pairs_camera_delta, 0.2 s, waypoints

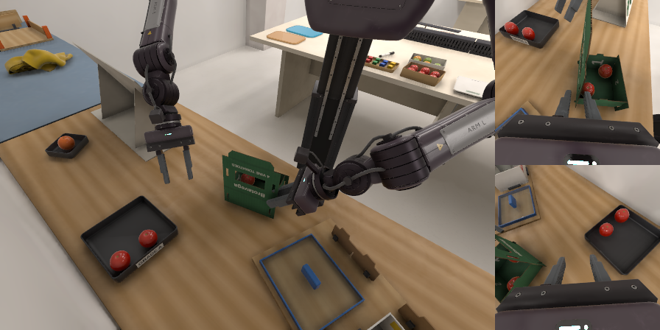R -174 29 639, 17 98 11, -97 18 -14, 47. L 67 81 622, -66 30 69, 41 -62 67, 24. Base. Camera 1373, 2 -72 -69

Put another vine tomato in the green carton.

R: position x=-43 y=+31 z=-19 rotation rx=-1.0 ry=-5.2 rz=-3.2 | L: position x=+0 y=+0 z=+0 | base forward=+0 left=+0 turn_left=+0.0
